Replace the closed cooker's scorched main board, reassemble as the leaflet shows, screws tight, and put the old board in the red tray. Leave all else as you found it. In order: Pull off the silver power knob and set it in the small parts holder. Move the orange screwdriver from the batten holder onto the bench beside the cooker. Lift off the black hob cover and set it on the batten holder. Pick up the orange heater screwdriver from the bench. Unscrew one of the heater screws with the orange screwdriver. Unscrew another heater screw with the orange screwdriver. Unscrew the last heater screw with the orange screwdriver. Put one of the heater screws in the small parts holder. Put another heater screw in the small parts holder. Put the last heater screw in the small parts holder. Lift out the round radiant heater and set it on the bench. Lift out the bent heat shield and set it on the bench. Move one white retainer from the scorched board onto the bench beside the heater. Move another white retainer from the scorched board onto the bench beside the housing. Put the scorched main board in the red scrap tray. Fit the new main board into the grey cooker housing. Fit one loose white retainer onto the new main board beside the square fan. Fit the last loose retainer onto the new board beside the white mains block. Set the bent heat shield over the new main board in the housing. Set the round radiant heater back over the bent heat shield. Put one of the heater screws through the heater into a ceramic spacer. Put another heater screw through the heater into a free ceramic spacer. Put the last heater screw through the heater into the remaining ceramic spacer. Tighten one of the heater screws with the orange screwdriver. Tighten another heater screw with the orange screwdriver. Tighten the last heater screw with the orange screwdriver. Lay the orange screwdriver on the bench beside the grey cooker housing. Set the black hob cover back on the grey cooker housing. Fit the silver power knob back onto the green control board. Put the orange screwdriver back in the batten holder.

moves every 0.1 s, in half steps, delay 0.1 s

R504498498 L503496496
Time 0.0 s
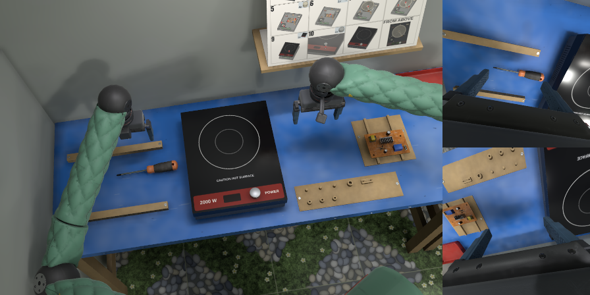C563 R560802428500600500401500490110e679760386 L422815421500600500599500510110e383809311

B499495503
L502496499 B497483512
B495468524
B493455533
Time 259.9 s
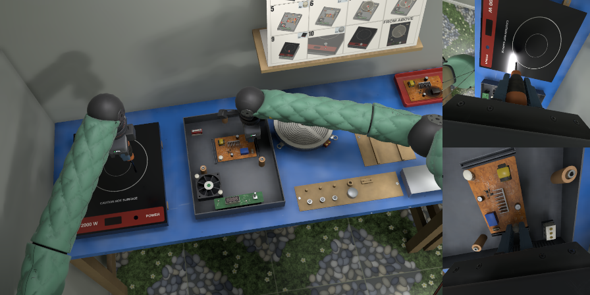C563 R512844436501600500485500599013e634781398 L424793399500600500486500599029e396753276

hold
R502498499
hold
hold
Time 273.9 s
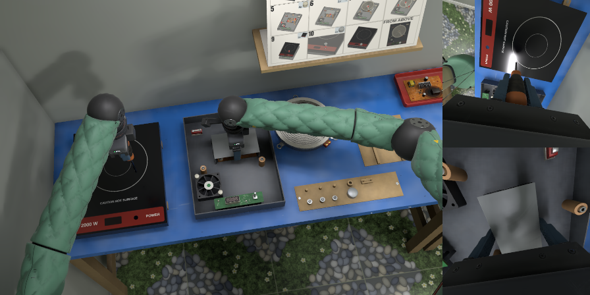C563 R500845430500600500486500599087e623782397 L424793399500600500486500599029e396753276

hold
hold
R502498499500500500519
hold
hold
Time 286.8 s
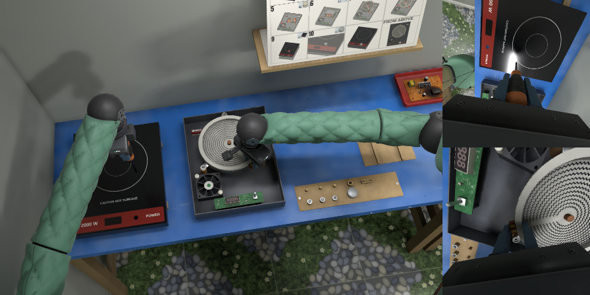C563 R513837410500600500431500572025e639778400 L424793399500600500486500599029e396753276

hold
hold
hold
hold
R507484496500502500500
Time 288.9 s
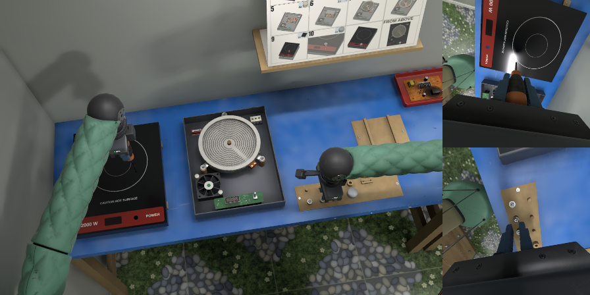C563 R567838382500600500485500599014e693786384 L424793399500600500486500599029e397753276

hold
hold
R504518498
R504538498
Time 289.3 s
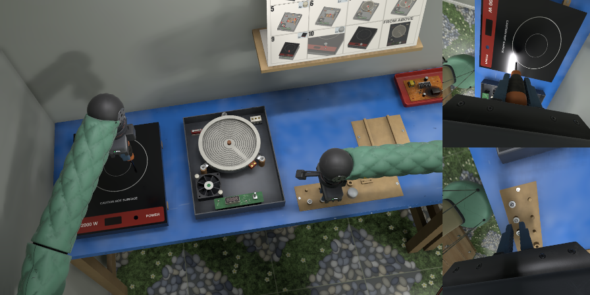C563 R567838382500600500486500599014e693786384 L424793399500600500486500599029e397753276

R504544498
R502532499
R502516499
hold
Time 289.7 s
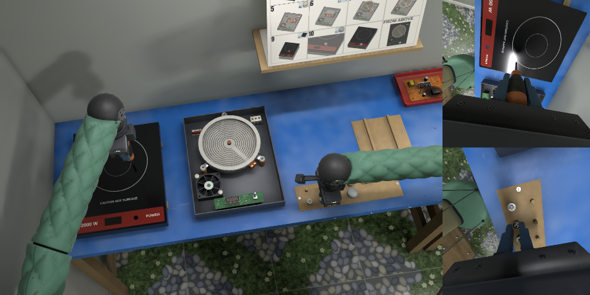C563 R567846382501600500486500599014e693789382 L424793399500600500486500599029e397753276

hold
R502498499500500500495
hold
hold
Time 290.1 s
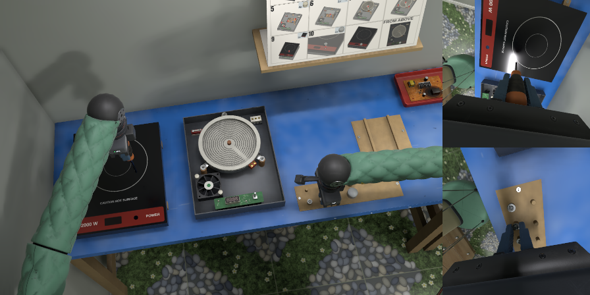C563 R567847382500600500486500599014e693790382 L424793399500600500486500599029e397753276

R502498499500500500497
hold
hold
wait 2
R502466499
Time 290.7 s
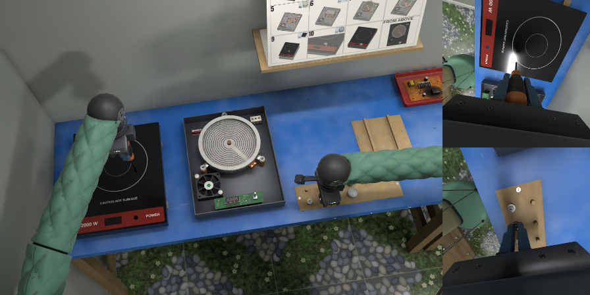C563 R567847382501600500486500599008e693790382 L424793399500600500486500599029e397753276

R497436499
R486424503500498500500
R471432506500494500500
R451444514500490500500
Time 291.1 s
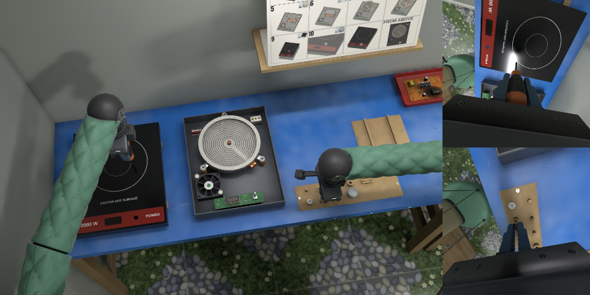C563 R566837383501600500485500599008e692786385 L424793399500600500486500599029e397753276

R433458518500486500500
R413474524500484500500
R404488526500482500500
R395494526500480500500
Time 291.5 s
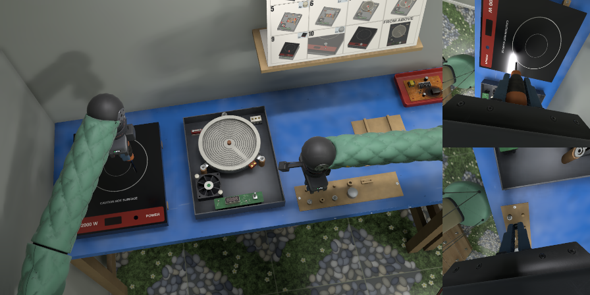C563 R552828387501600500476500597008e677784392 L424793399500600500486500599029e397753276

R395494526501480502500
R393494527501478502500
R398496529501480502500
R395494528501480502500
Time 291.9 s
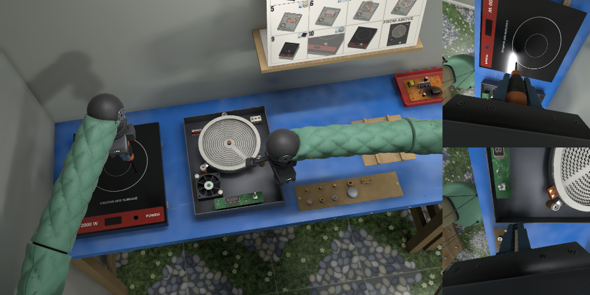C563 R532828392501600500464500593008e655782397 L424793399500600500486500599029e397753276

R395496528501480502500
R394494529501480502500
R394494529501480502500
R395494528501480502500e382484493
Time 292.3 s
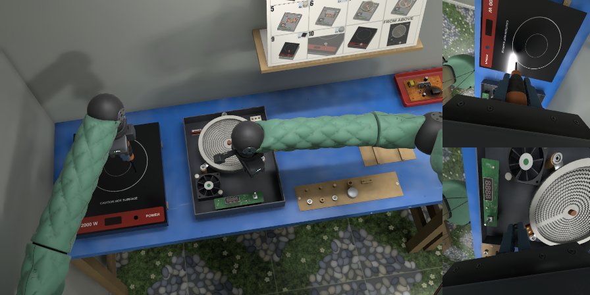C563 R507827399501600500449500586008e633778400 L424793399500600500486500599029e397753276

R394496529501478502500e381484486
R394496529501478502500e381480482
R404496526503482501500e389478480
R437512516503488501500
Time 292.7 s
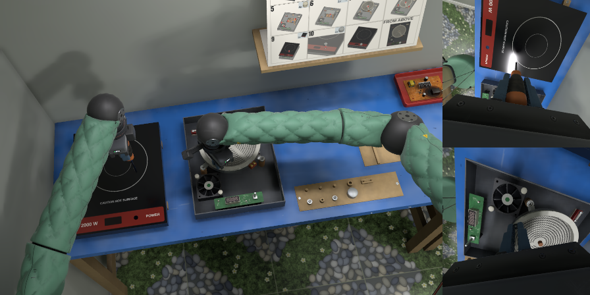C563 R484827405501600499436501577008e610774398 L424793399500600500486500599029e397753276

R469526509501494502500
R496522504501498502500
R503506501
hold
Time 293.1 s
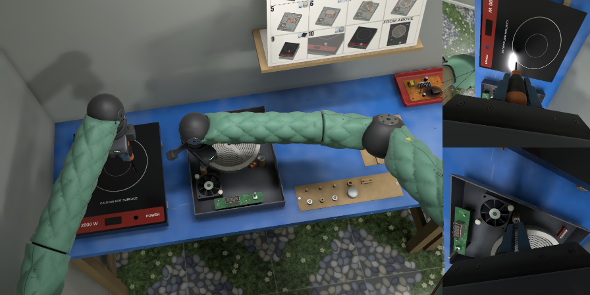C563 R474831408501600500432501573008e601773395 L424793399500600500486500599029e397753277

hold
R502512499
R502524499
R504524498
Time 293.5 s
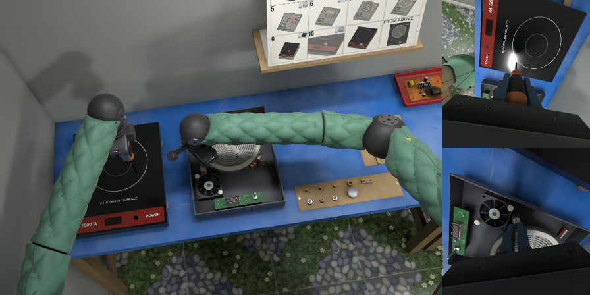C563 R474832408500600500432500573008e601774395 L424793399500600500486500599029e397753276

R504516498
hold
hold
hold
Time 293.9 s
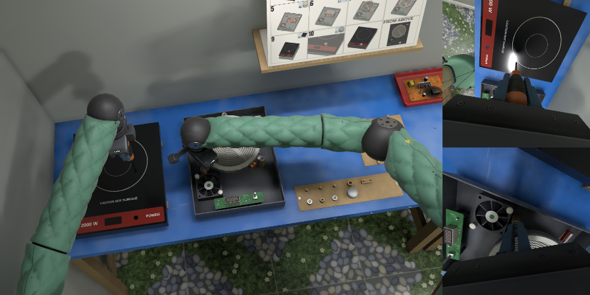C563 R474837408500600500432500573008e601775394 L424793399500600500486500599029e397753276

R502500499
R502504499
hold
R504498498500500500506
hold
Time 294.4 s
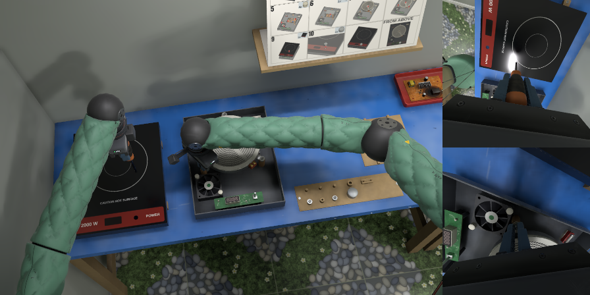C563 R474838408500600500432500573008e601776394 L424793399500600500486500599029e397753276

hold
hold
R504492498
R509470495
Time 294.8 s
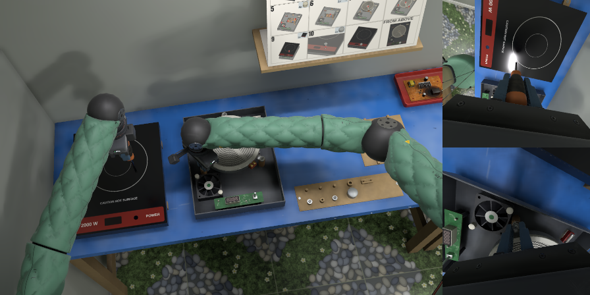C563 R475837408500600500432500573014e601776394 L424793399500600500486500599029e397753276

R521450494500504500500
R555458485500510500500
R590480479500516500500e575520511
R610494474500518500500
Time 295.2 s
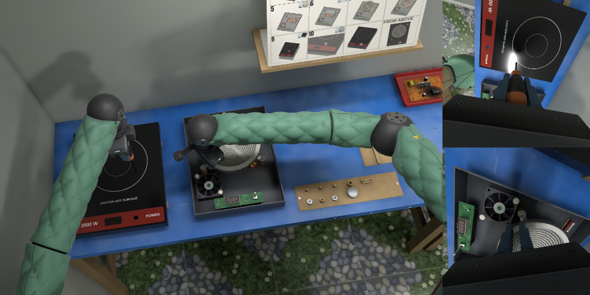C563 R482830406500600501435500576014e607774397 L424793399500600500486500599029e397753277

R612498473500518500500
R612498473500518500500
R611500471497518499500
R611498471497518499500
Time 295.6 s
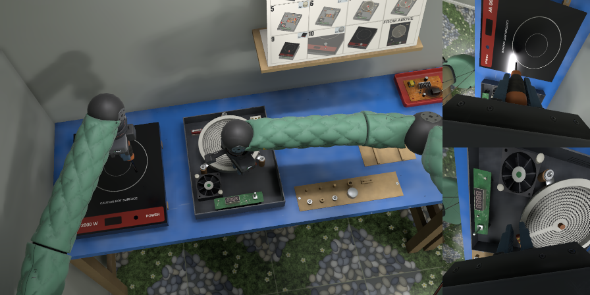C563 R505830401500600501446499584014e629778399 L424793399500600500486500599029e397753276

R613498472500520500500e598522491
R615498471500520500500
R615500471499520498500
R612498473499520498500
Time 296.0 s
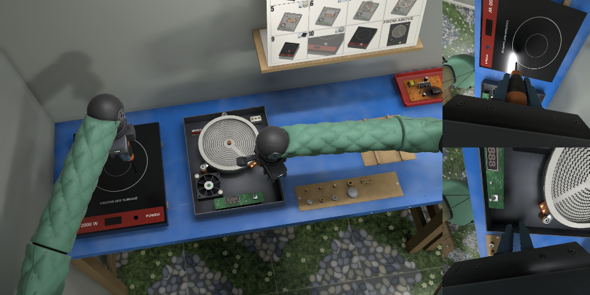C563 R528830395500600501458499591014e652782398 L424793399500600500486500599029e396753276

R611500471499518498500
R613498472498518501500
R613498472498518501500
R612500473499518498500
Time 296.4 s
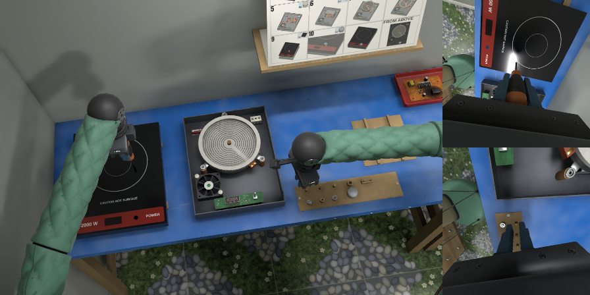C563 R552830390499600500471499596014e675782393 L424793399500600500486500599029e397753276

R607500473499518498500
R596512476499516498500
R578522481500514500500
R549536486500510500500
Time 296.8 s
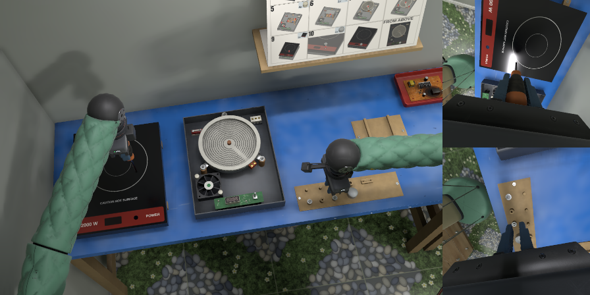C563 R572832385500600500483500598014e696781386 L424792399500600500486500599029e396753276

R526540494
R510526497
hold
hold
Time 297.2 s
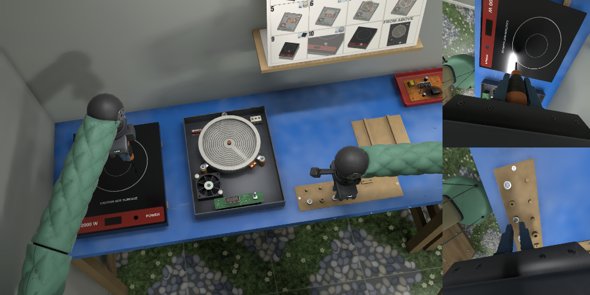C563 R577839384500600500486500599014e703783381 L424793399500600500486500599029e397753276

hold
R501518497
R501538497
R501542497
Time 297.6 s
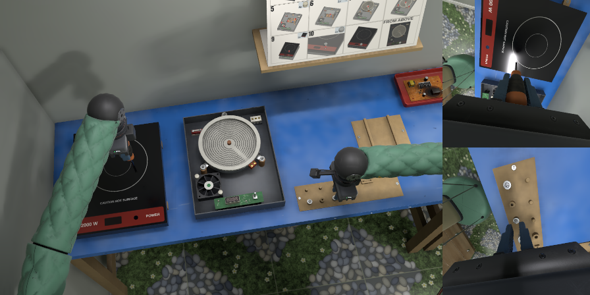C563 R577841383500600500486500599014e703783381 L424793399500600500486500599029e397753276

R502532499
R502516499
hold
hold
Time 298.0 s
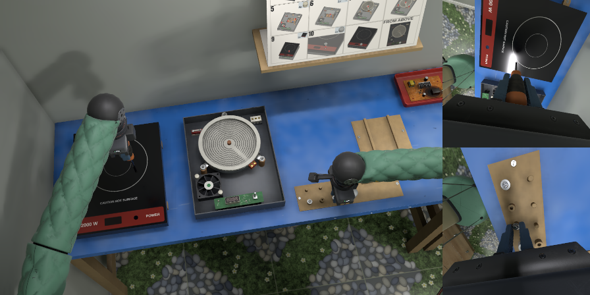C563 R577847384500600500486500599014e703786379 L424793399500600500486500599029e397753276

R502498499500500500495
hold
hold
R502498499500500500497
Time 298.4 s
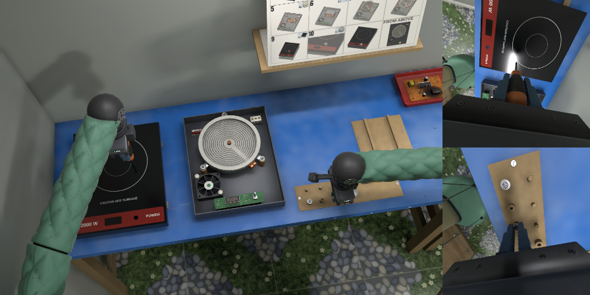C563 R577847384500600500486500599009e703786379 L424793399500600500486500599029e397753276

hold
hold
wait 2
R499466498
R498436501500498500500
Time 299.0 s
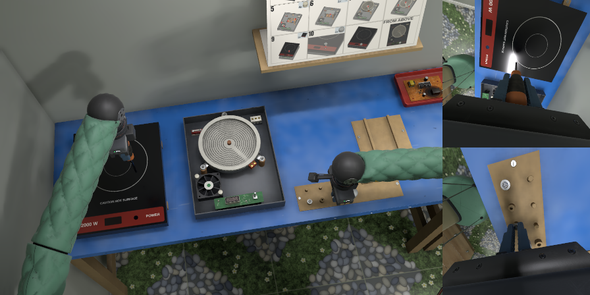C563 R577847383501600500486500599008e703786379 L424793399500600500486500599029e397753276

R490426507500494500500
R481436512501490497500
R466448522500482496500
R455464532500476496500
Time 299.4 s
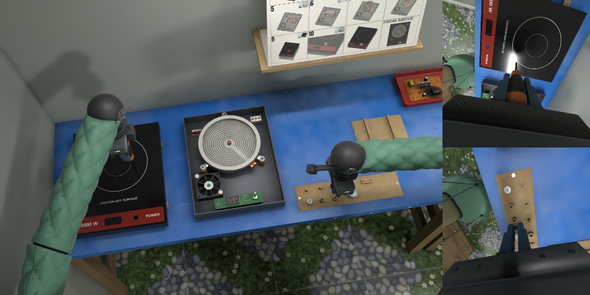C563 R574832386501600501480500598008e700782384 L424793399500600500486500599029e396753276

R444480540499470494500
R436490546499466494500
R432496548501464493500
R434496547501462493500
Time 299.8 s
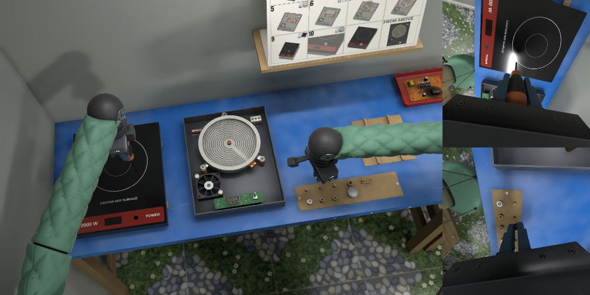C563 R561829395506600500459502591008e686778392 L424793399500600500486500599029e397753276

R431496546498462492500
R431496546498464492500
R430496549499464494500
R432496548497464495500
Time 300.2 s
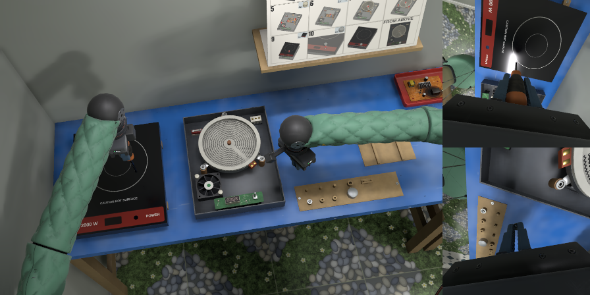C563 R546829405512599502436506576008e668774399 L424793399500600500486500599029e396753276

R434498547496464493500
R434496547496464493500
R432496548496464493500
R430496549496464493500
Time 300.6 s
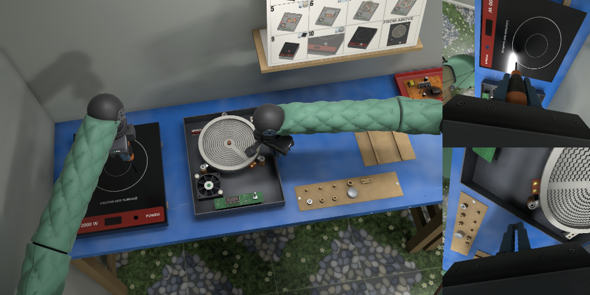C563 R531829415517599502419513557008e650769403 L424793399500600500486500599029e396753276

R431496546495464494500
R432494548494462492500
R432496548494462492500
R430494549494464492500
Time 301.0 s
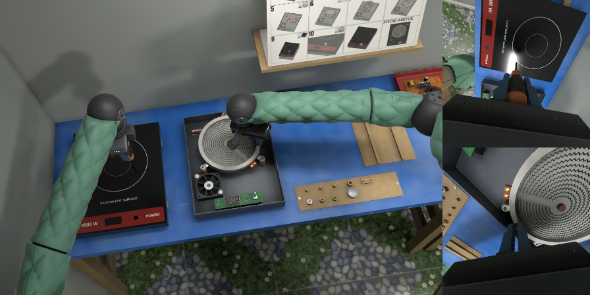C563 R516829426522597503407520532008e632764405 L424793399500600500486500599029e396753276

R432496548494466492500
R432496548494464492500
R431496546493464495500
R435494544493466495500
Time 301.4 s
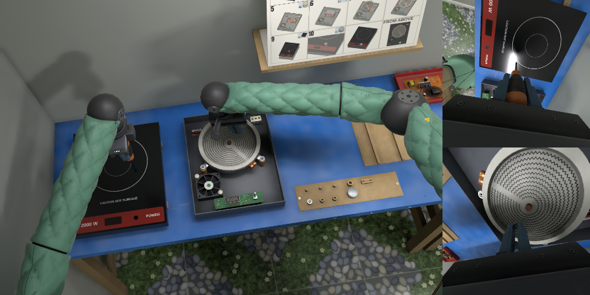C563 R501829436528596503404527506008e611758404 L424793399500600500486500599029e396753276

R446494539495472494500
R460496527496478496500
R481496512
R497496504
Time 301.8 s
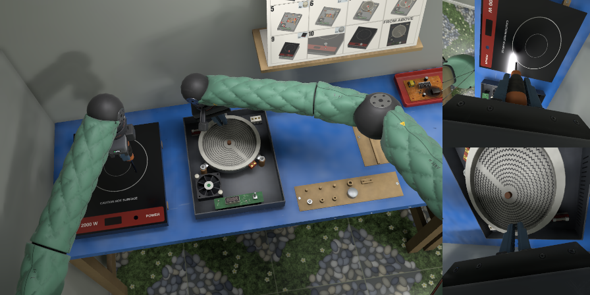C563 R490829443531595504406531487008e593754399 L424793399500600500486500599029e397753276

hold
hold
hold
Re470488490
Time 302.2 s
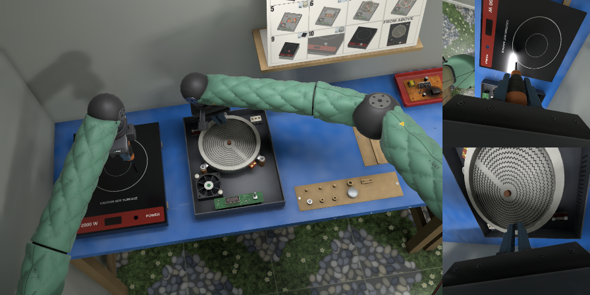C563 R490829444530595504406531487008e592754399 L424793399500600500486500599029e397753276

R501498497500498500500e468464494
Re460450496
Re461448493
Re457448490
